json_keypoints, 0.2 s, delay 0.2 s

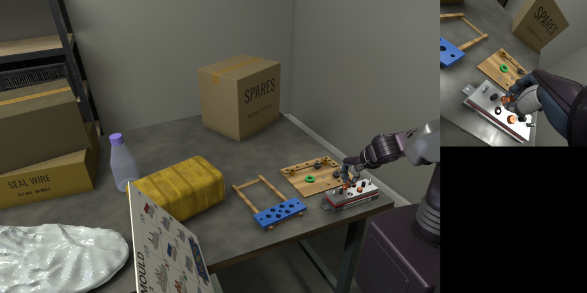R 462 -123 90, 1 1 -100, 99 15 1, 8, tips 13 27 104, 21 47 105, 5 49 105, -8 34 48, -18 34 44. Base. Camera -256 405 741, 84 -14 -52, -20 -98 -7
{"arm": {"points": [461.2, -123.5, 210.3, 448.2, -124.9, 90.1, 476.3, -120.7, 90.4], "thumb": [12.6, 27.4, 104.4], "index": [20.7, 47.3, 105.3], "middle": [4.6, 49.4, 105.3], "ring": [-8.3, 34.2, 47.7], "little": [-18.2, 33.7, 43.7]}, "base": [0.0, 0.0, 0.000]}

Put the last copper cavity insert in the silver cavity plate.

{"arm": {"points": [449.5, -127.7, 196.4, 439.6, -128.8, 76.4, 459.4, -125.9, 76.4], "thumb": [14.6, 45.0, 98.0], "index": [18.2, 39.1, 101.6], "middle": [4.4, 41.2, 101.4], "ring": [-8.3, 33.9, 48.2], "little": [-17.7, 33.2, 43.9]}, "base": [0.1, 0.0, 0.000]}
